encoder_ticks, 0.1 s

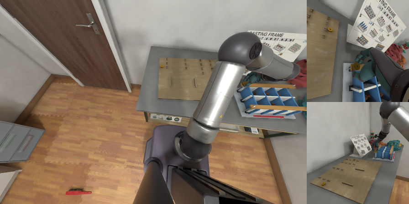R joints 11 46 -56 87 76 50 -71, 503 -389 120, -3 1 -100, 93 -38 -3, 34, tips 15 22 124, 24 71 125, 6 71 125, -10 40 66, -22 39 59. Torso joints 606. Base. Camera 4 161 671, 44 6 -90, 14 -99 0
2177,2576,1416,3042,2917,2621,1235,34,15,22,124,24,71,125,6,71,125,-10,40,66,-22,39,59,606,0,0,2048

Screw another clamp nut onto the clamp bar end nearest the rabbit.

2361,2620,1542,2870,2880,2902,884,34,15,22,124,24,72,125,6,71,125,-10,40,66,-22,39,59,605,0,0,2048
